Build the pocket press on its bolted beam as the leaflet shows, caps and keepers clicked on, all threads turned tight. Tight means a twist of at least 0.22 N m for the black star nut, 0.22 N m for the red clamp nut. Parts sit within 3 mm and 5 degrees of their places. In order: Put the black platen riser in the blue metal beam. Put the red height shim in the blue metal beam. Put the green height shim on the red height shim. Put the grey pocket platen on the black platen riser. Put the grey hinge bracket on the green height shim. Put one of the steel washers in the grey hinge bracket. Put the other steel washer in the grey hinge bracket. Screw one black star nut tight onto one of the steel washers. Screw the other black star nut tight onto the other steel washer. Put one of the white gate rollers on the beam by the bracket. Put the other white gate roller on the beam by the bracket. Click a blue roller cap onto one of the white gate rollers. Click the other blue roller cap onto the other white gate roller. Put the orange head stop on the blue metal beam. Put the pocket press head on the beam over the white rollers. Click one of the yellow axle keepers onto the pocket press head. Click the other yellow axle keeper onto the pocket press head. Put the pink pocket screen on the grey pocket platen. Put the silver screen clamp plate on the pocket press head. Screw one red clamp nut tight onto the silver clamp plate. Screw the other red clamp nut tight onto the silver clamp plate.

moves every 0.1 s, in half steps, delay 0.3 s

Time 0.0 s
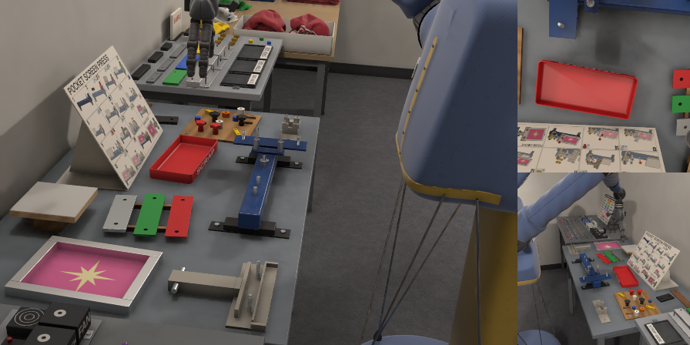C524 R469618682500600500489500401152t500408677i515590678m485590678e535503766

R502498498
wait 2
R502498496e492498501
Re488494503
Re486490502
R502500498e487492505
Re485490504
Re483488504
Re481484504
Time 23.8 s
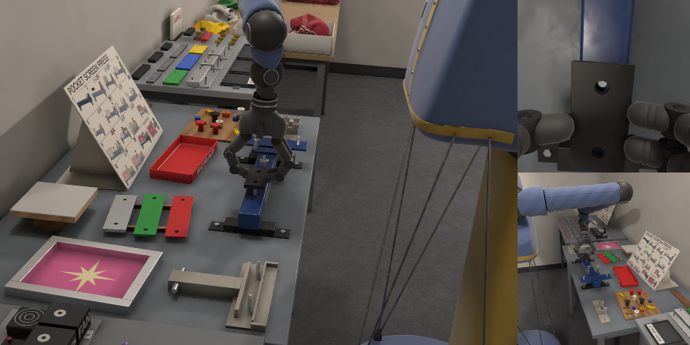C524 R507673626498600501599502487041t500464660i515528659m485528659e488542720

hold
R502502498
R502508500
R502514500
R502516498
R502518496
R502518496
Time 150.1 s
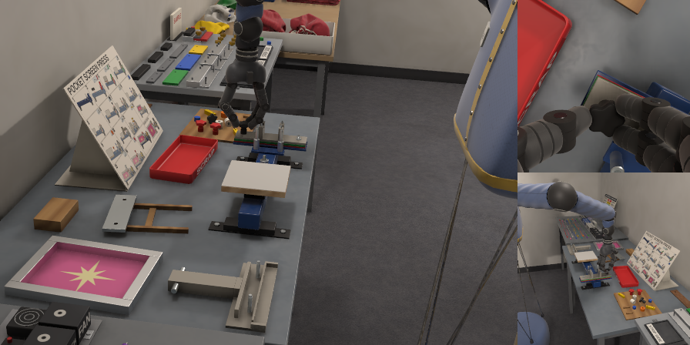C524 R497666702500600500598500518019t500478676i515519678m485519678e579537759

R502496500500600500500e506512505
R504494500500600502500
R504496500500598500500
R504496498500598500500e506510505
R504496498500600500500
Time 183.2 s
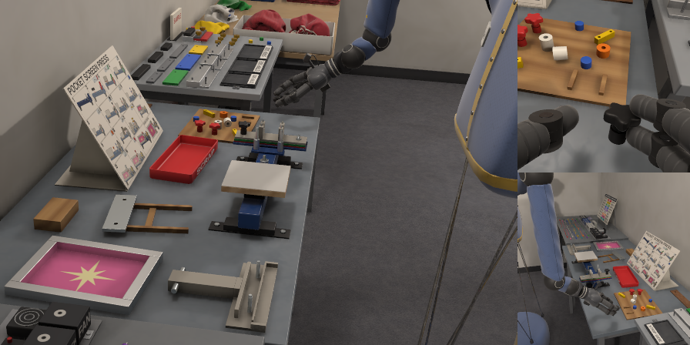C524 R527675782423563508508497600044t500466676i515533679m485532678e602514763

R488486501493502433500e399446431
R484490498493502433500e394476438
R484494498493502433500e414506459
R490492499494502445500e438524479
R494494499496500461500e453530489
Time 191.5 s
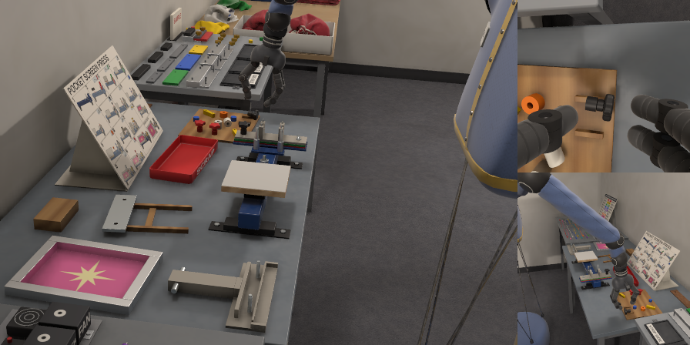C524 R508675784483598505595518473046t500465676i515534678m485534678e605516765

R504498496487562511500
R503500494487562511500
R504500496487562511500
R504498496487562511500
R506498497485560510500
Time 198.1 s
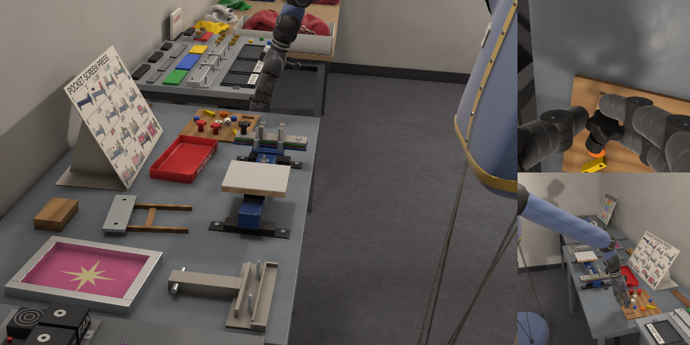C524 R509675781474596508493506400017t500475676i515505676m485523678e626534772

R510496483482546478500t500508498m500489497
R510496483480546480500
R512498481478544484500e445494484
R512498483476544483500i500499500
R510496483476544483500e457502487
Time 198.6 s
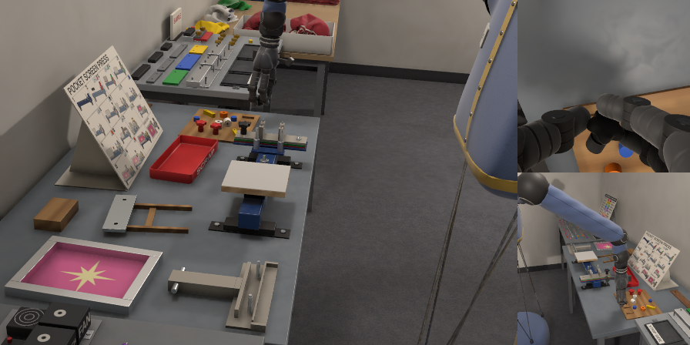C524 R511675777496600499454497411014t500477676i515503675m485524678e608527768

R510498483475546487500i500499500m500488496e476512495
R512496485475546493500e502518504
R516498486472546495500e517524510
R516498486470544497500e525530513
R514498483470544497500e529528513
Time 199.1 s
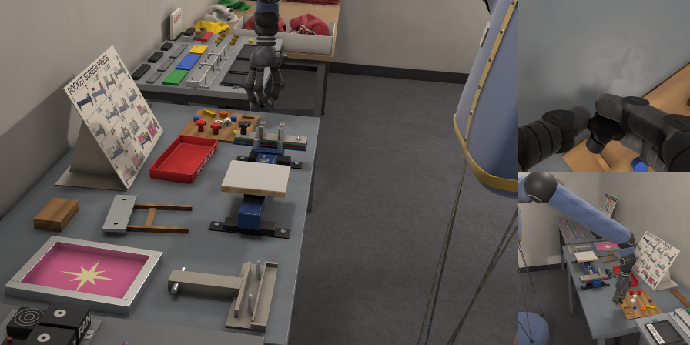C524 R514675772504597478422489439013t500477676i515502675m485524679e599526765

R514498483472546497500e533522512
R514498483474546503500e562532519
R516498482473544509500e594548526
R520500482473546511500
R518500484473546509500
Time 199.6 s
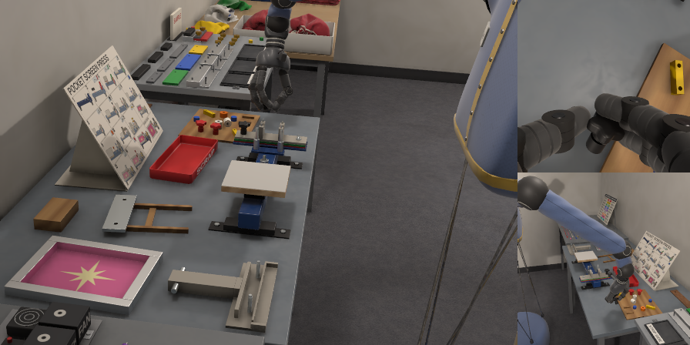C524 R516675768493589454404482479013t500477676i515501675m485524678e609531769

R516500484475542511500
R514498481478540514500t500506498i500501500
R514498481480538514500t500505499m500489497
R516498484482536514500t500506498
R516498484484534516500t500504499i500502501m500491497e607584481
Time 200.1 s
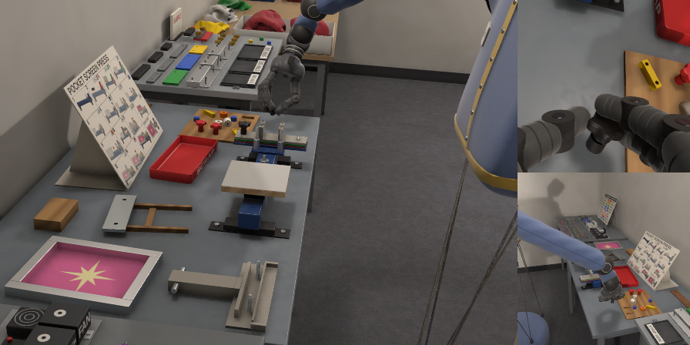C524 R519676763465575444406474523013t500477676i515501675m485524678e638548774

R516500482482536516500t500505498i500501501m500490497
R516500482480540516500t500507498i500499500m500489497
R514500479482540518500t500508497m500489496
R516502480488538521500t500509497i500498499m500488496
R514500479491538523500
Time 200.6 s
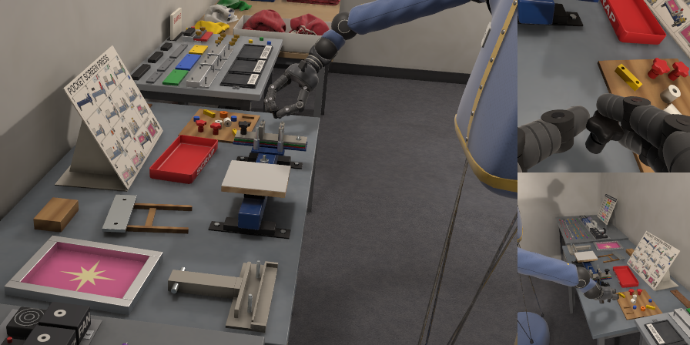C524 R521676760439560449423469556015t500476677i515503676m485523678e669572770

R514502479493540523500e593610423
R512502479491540523500e583610416
R510506479490536521500e567604417
R510512481490530519500
R505520488495518513500t500506498i500501500m500489496
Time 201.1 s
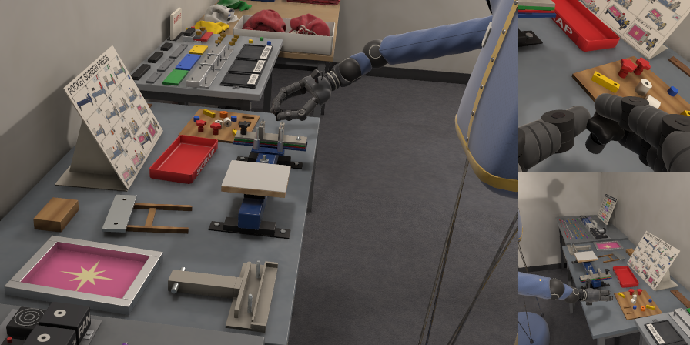C524 R524676756415542470454465582013t500476676i515501675m485523678e696599754

R503532492t500507498i500499500m500488496
R500532498t500505499i500502501m500491497
R500530498t500503500i500503502m500492498
R500516498
Rt500504499m500493498
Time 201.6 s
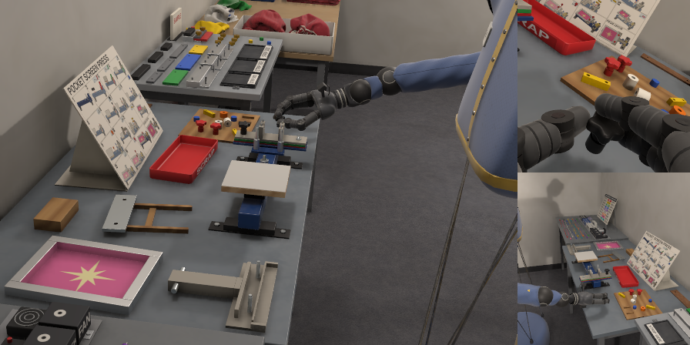C524 R525682753406531484473466590013t500476676i515501675m485523678e707619738

Ri500501500
hold
hold
R500502498
R500508498
R502512498
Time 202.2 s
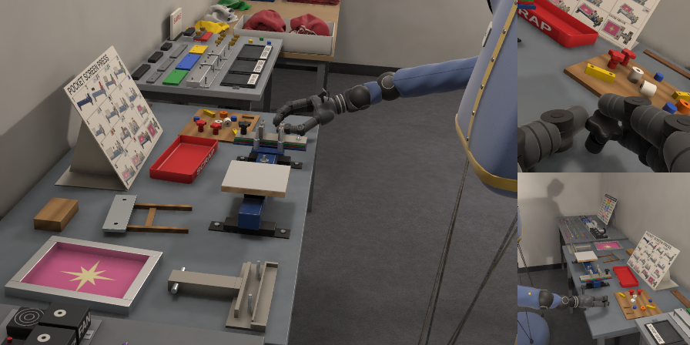C524 R525685753406531484473466590016t500475677i515504677m485523678e706621737

R502510498
R500504500
Rt500503499m500495499
Rt500501500m500498500
Rt500499500i500501500m500501500
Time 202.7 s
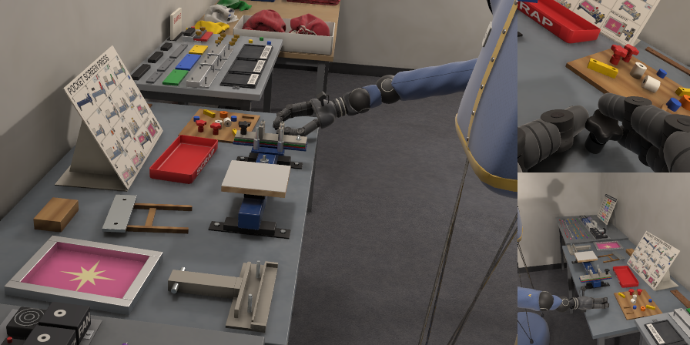C524 R525688753406531484473466590016t500475677i515504677m485523678e706622737

Rt500498500i500503500m500502500
Rt500496500i500504500m500503500
Rt500496499i500505500m500504499
Rt500489499i500521501m500511499
Rt500488499i500528501m500513499
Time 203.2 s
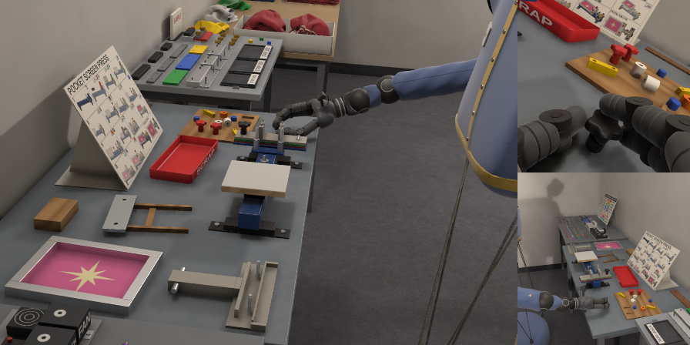C524 R525688753406531484473466590020t500473677i515506677m485525679e706622737

Rt500493500i500524501m500509500
Rm500503500
hold
Ri500502500
hold
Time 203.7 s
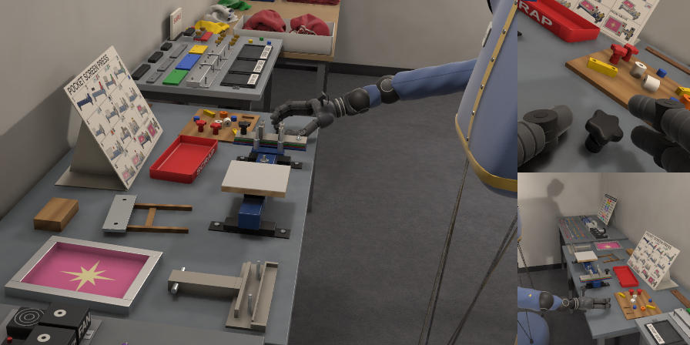C524 R525688753406531484473466590052t500461677i515533678m485537678e706622737

hold
R502484498e501490506
R502468498e505484509
R500454496e507480509
R500448496e509480507
R500440498e509478507
R501436494500500498500e509472511
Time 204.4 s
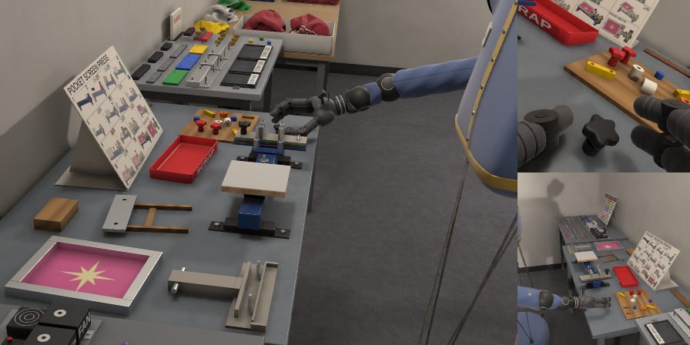C524 R525685753406531484473466590052t500462677i515536678m485537678e706620738

R497428474502498484500e500442534
R492424447504496466500e483432548
R485428430507488456500e454450551
R486436428509480453500e426468554
R487448436511472457500e407466560
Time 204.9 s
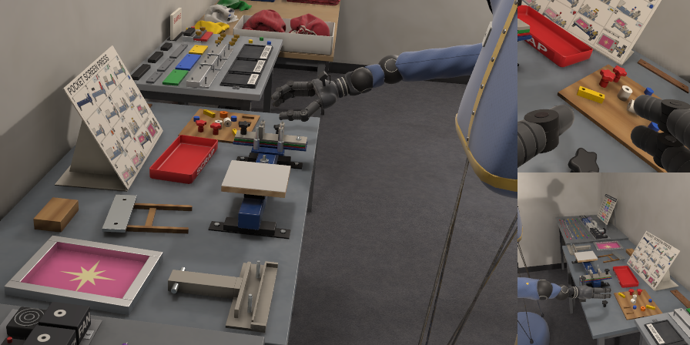C524 R525670751408535484471467590052t500462677i515536678m485537678e709612742

R490456447510470463500e400446566
R491460453510468467500e400416572
R493464455509466469500e394390573
R493470455511464471500
R492476459513462475500
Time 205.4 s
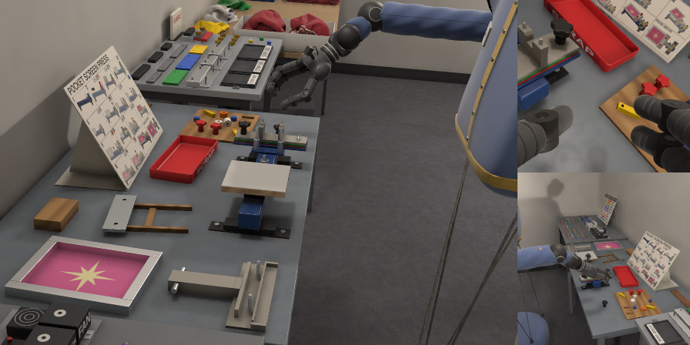C524 R523657735430567474446474580052t500462677i515536678m485537678e692600755

R492482461516458480500
R494488463518458482500
R494492465516462484500
R495494469514466485500
R497496470514466485500e401384503
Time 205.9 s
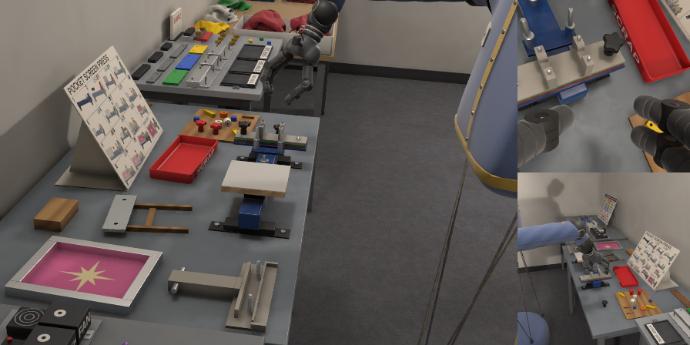C524 R521651724458584465419482555052t500462677i515536678m485537678e665572771

R495494467517458490500e394378497
R494492463521448492500e385372488
R496496459523444492500e374384474
R496498461523446492500e383402469
R496496463521446496500
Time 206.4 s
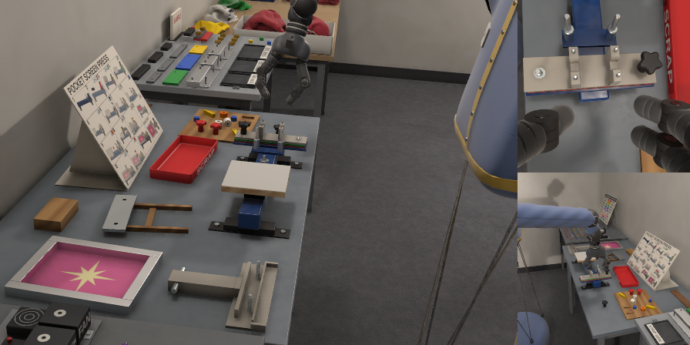C524 R520650717480592467403487523052t500462677i515536678m485537678e638542774

R498496464520446498500
R500496466520444502500
R500496466519444506500
R500496466519444506500
R497496468520448504500
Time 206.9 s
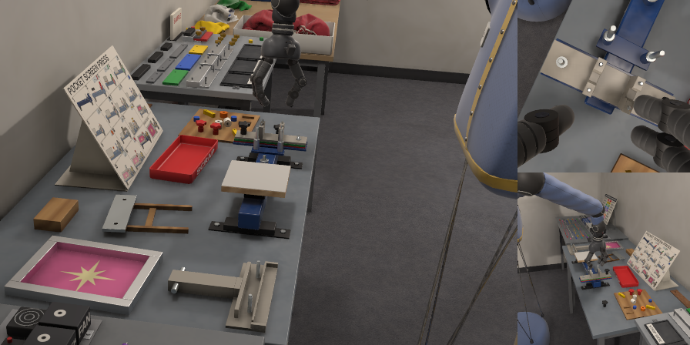C524 R519651708498598481405493471052t500462677i515536678m485537678e609516766

R499496474516460502500
R500496482512474501500e466488482
R503496490506486501500e487500495
hold
hold
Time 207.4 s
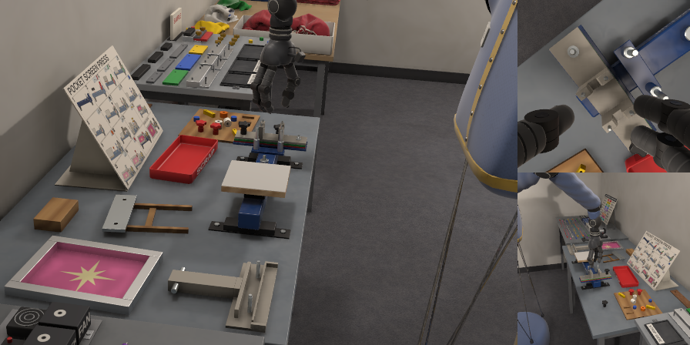C524 R518650700500600497428498430052t500462677i515536678m485537678e591504756

R500496498
hold
hold
hold
R502498496
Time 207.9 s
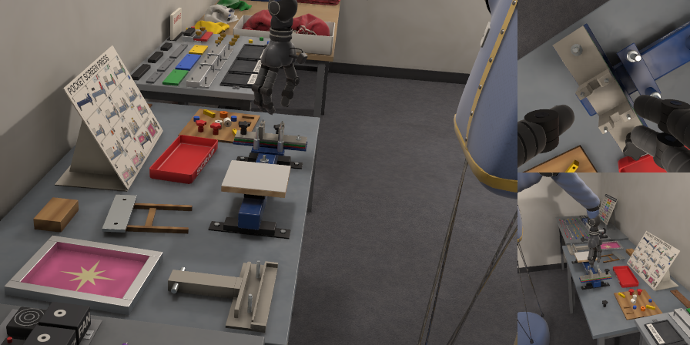C524 R518650700500600500433500426052t500462677i515536678m485537678e590503755

hold
hold
R500496498
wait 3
R502496500
R502496502
R504494504
R504494504
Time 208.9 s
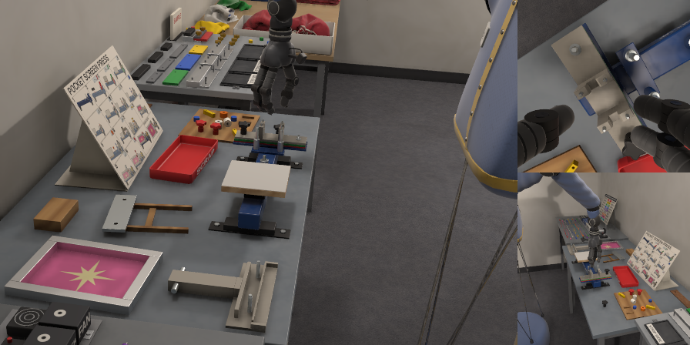C524 R518650699500600500433500426052t500462677i515536678m485537678e589503755

R503494506502500502500
R503494508
R503492510e508496501
R503490512502500500500
R502490514
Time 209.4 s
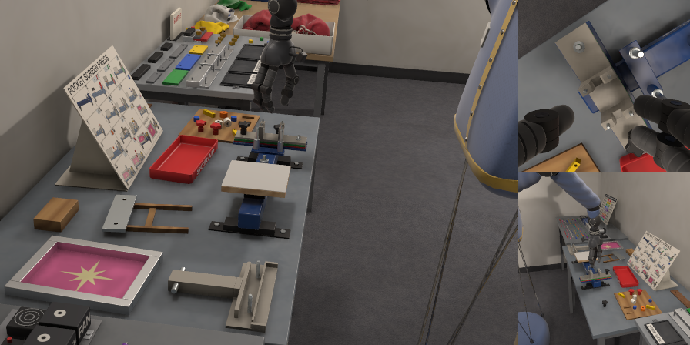C524 R518650701500600500433500426052t500462677i515536678m485537678e591503755

R506492517502500500500
R506490519e514496503
R506488519504500502500
R504488521
R506490521
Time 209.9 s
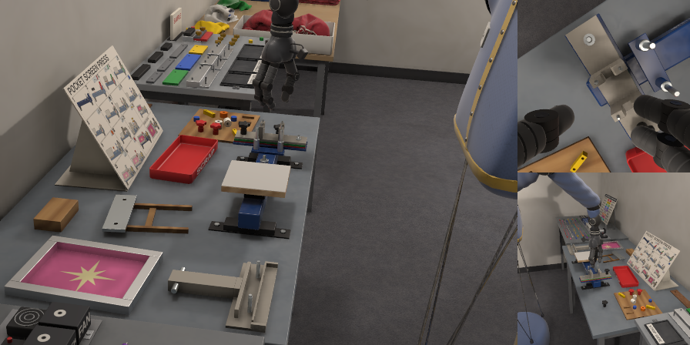C524 R519648705499600501433501426052t500462677i515536678m485537678e594502756

R506488523502500500500e516496504
R507488525504500500500e514492501
R507486525e518494504
R509486527504500502500e523498507
R511488529e525498507
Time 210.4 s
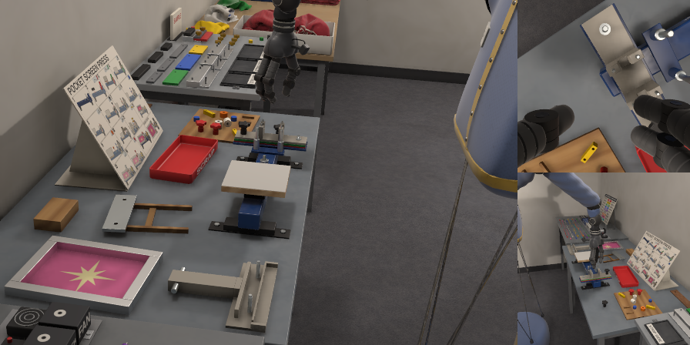C524 R520646712498600503433501426052t500462677i515536678m485537678e599500757

R511486529504500502500
R511486529
R511486531504500500500e521498506
R510486533e520492502
R511486531504500500500e524496505
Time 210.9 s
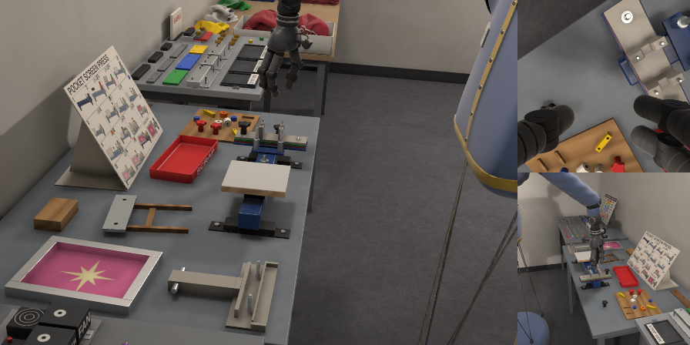C524 R522644719497600505433502426052t500462677i515536678m485537678e605498758

R515486532e529502507
R516488534504500500500e529504509
R516488534e531502509
R517488532e529502507
R517488532504500502500e531504507
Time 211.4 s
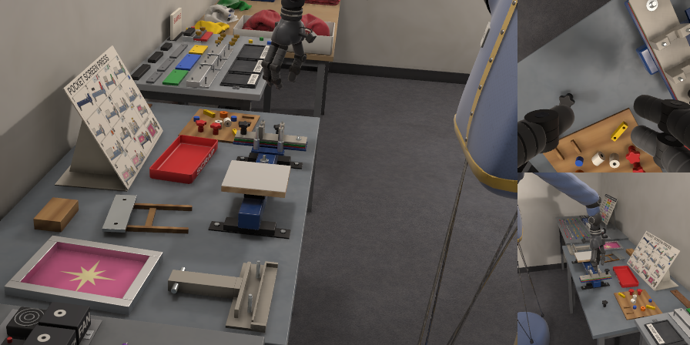C524 R525641728496600508433503426052t500462677i515536678m485537678e612497760

R517488532e531504507
R519488532e531504507
R521490532e529506507
R523492533502500500500e531508507
R523492533
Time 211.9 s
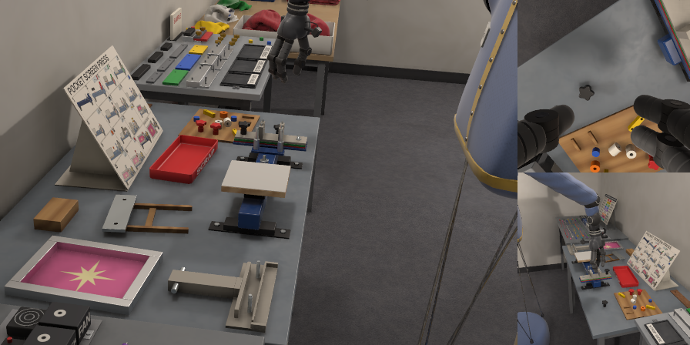C524 R528638738495599510433504426052t500462677i515536678m485537678e621497761

R521492530502498500500
R521494528
R523496529
R523496529502500500500
R523496527502498500500
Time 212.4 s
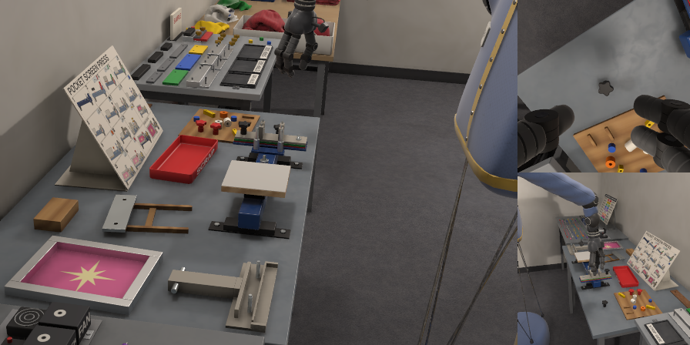C524 R534637747494599510434504425052t500462677i515536678m485537678e630498763

R523498525e533522510
R524500523500498500500
R524504523500498500500
R524504523500496500500e529520507
R524504519e531528509
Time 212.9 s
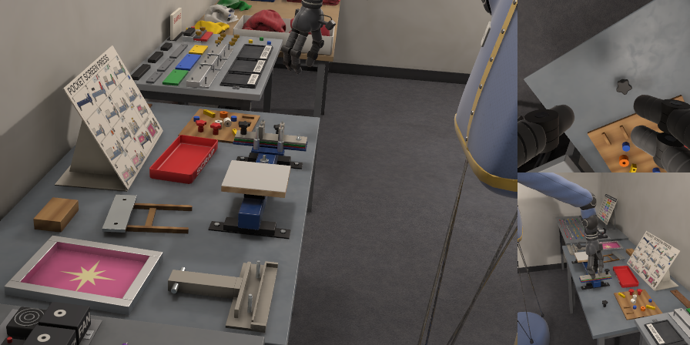C524 R539637755494599511435504424052t500462677i515536678m485537678e639501765

R522506516498498500500e531534511
R522508516498496500500e529530509
R522508516e527526507
R521510512498496500500e525532509
R519510510498496500500e523534509
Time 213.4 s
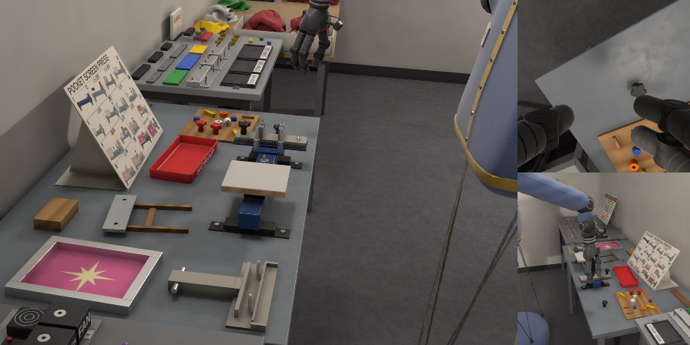C524 R545639761493599509436503423052t500462677i515536678m485537678e648506766

R519512510498494500500e521534508
R517514508498494500500e519536508
R515514506498494500500e517536508
R516516504498494500500e515532506
R514516503498494500500e515532506
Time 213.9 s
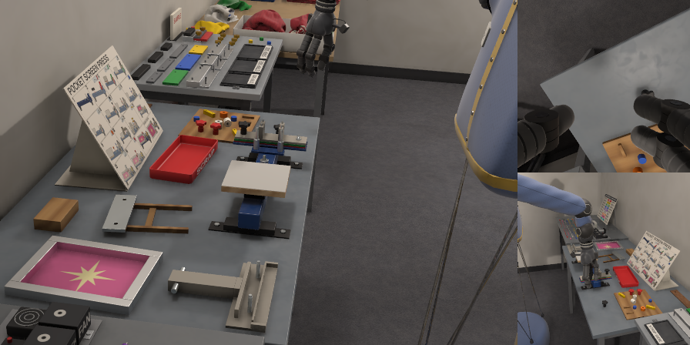C524 R550642765493600506440501420052t500462677i515536678m485537678e655512768

R512518501498494500500e513536507
R510518499498492500500e511538507
R508518497498492500500e509538507
R509518495496492500500e510534505
R507516495496492500500e508532505
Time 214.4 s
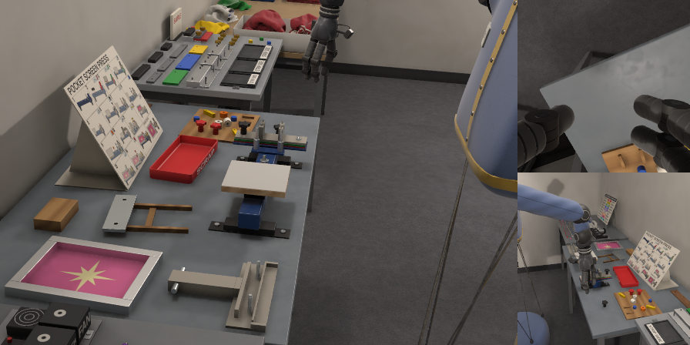C524 R553648766493600503444499417052t500462677i515536678m485537678e660520769

R505518494498490500500e503534506
R503518494498490500500e503536506
R501520492496490500500e501536506
R499520490496490500500e499536506
R497516488498490502500e498532504
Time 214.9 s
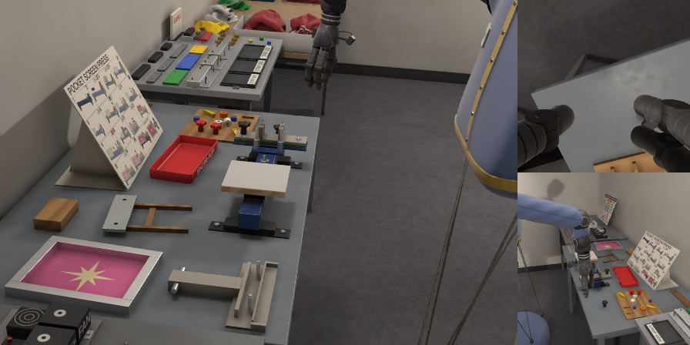C524 R555653766493600500451496413052t500462677i515536678m485537678e662528771

R497518488498488502500e496532504
R497516488498488500500e494530503
R495514487498488500500e490528503
R494518485498488500500e491530505
R491514487498488502500e490528503
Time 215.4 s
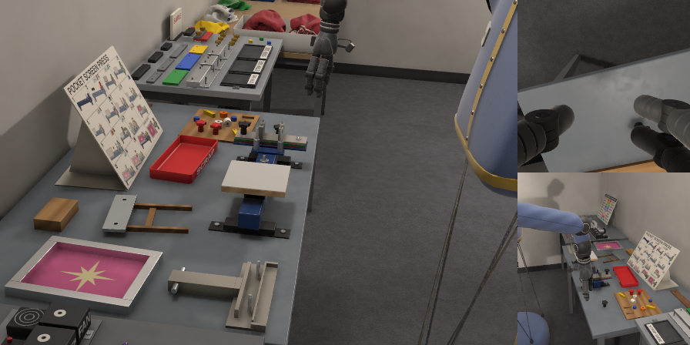C524 R554659764492600496460493408052t500462677i515536678m485537678e663537772

R490514485498488502500e484526502
R490520483498488500500e483532504
R488510485498488500500e485524504
R488510485498486500500e483520504
R490510485498486500500e481522504
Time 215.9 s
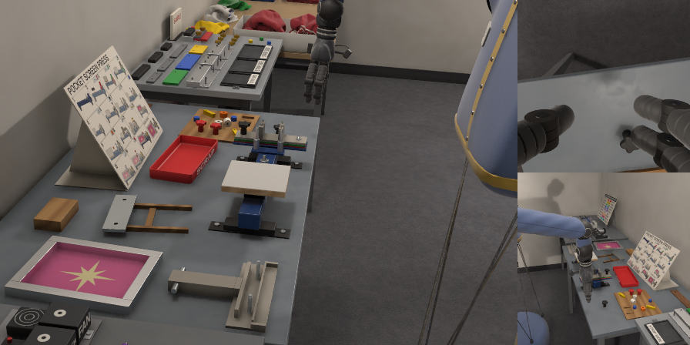C524 R552664761493599493471491405052t500462677i515536678m485537678e660543773

R487508487500488500500e483518504
R485508486500488502500e481518504
R485508486500486500500e480516502
R485506486500486500500e478516502
R485504486500486500500e480514502
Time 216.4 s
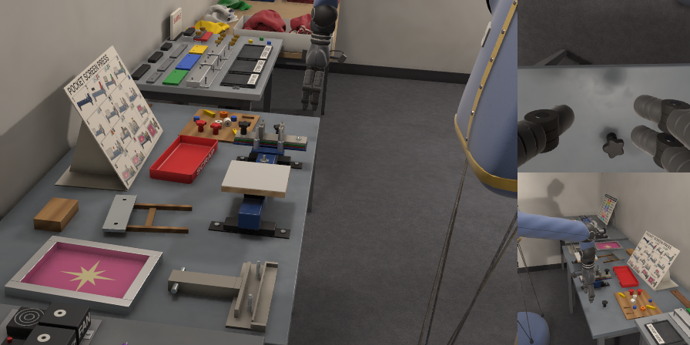C524 R548667757494599490482489402052t500462677i515536678m485537678e656549773

R485502486500488502500e480512502
R485502486500488500500e480510502
R485502488500486500500e480510502
R485502490502486500500
R485500490502488500500
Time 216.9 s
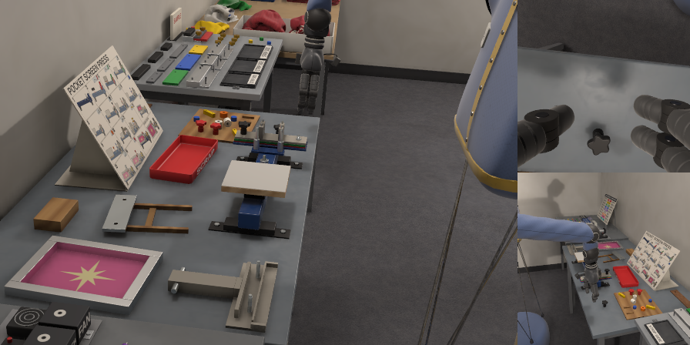C524 R544670754495599489494489401052t500462677i515536678m485537678e651552774

R485498488502488500500
R485496490502488500500e482506502
R487496493502488500500e482504502
R487494493502488500500
R487496493502488500500
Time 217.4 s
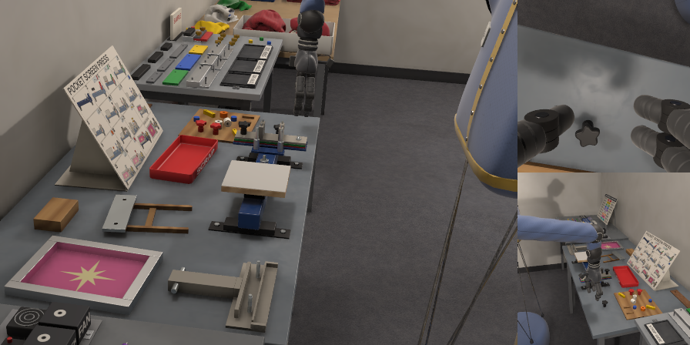C524 R540671752496599489506490401052t500462677i515536678m485537678e646555774

R485494494502488500500
R486494497502488500500
R488492497502488500500
R488492495502490500500
R488492495502490500500
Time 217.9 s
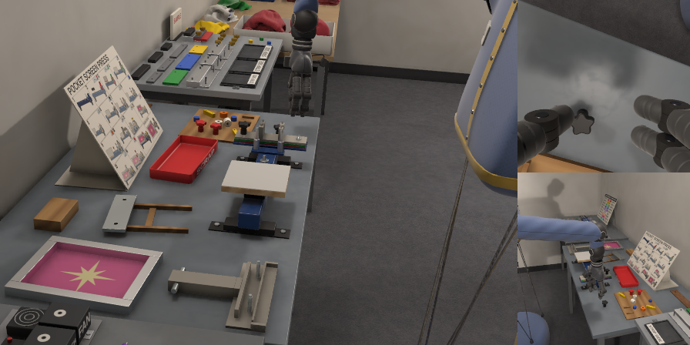C524 R535670751497599490517491402052t500462677i515536678m485537678e641557774

R488492497502490500500
R488490499504490500500
R490490499504490500500
R490490499502490500500
R490490499502492500500
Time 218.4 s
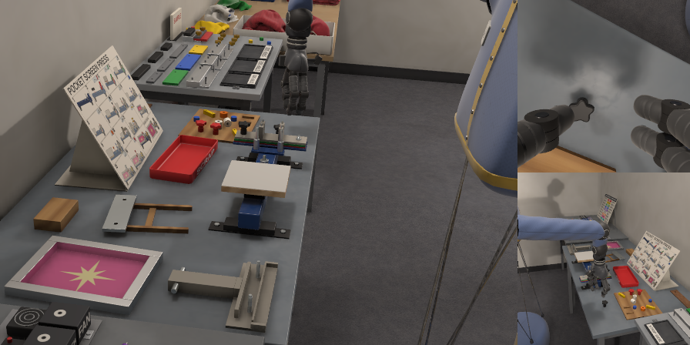C524 R532669750498600491527492404052t500462677i515536678m485537678e637558774

R490488499504492500500
R492488499504492500500
R492488501502492498500
R494490501502492498500
R494490501502494500500
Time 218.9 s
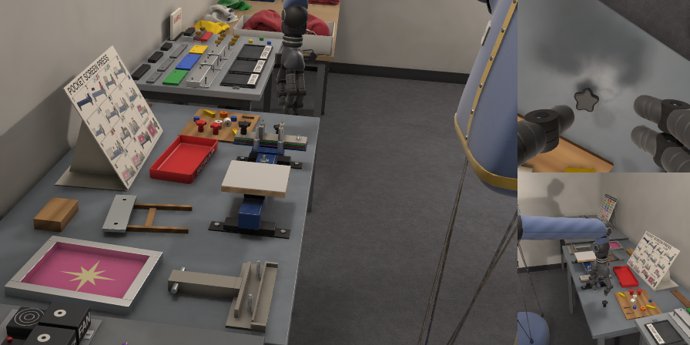C524 R529668751498600494535495406052t500462677i515536678m485537678e634559774

R494490501504494500500
R494490501504494500500
R494490499502494500500
R496490502502494500500
R496490502502494498500
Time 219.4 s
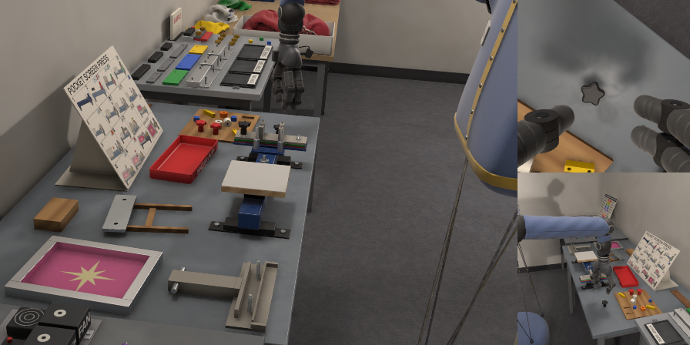C524 R527666752499600496541497409052t500462677i515536678m485537678e632560774

R498490502502496498500
R496490500502496500500
R498490502502496500500
R498490500502496500500
R498492500
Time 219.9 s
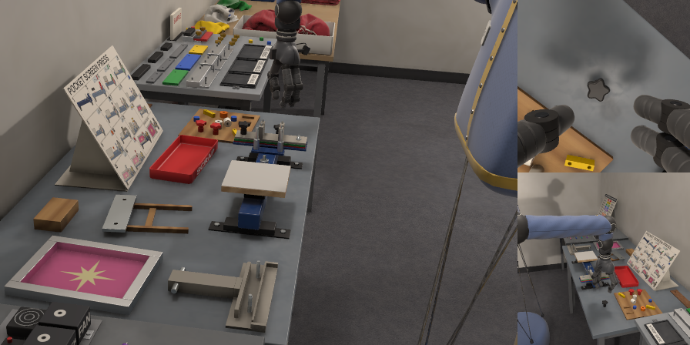C524 R525664753500600498545498411052t500462677i515536678m485537678e629560773

R500492500502498500500
R500494502502498500500
R500494500502496500500
R500494500
R500494498
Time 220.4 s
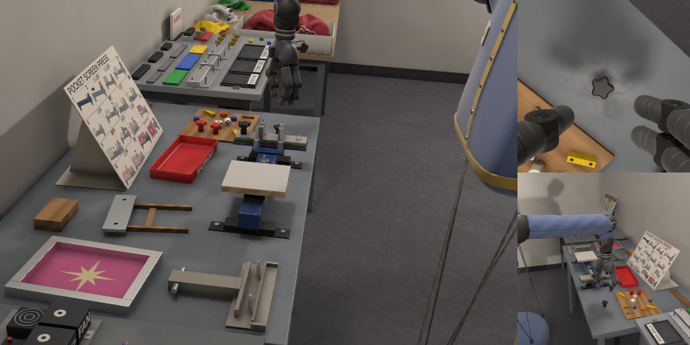C524 R524663754500600499548499412052t500462677i515536678m485537678e629560773

R500494498
Re492478501
Re492478501
Re492476499
Re492476499
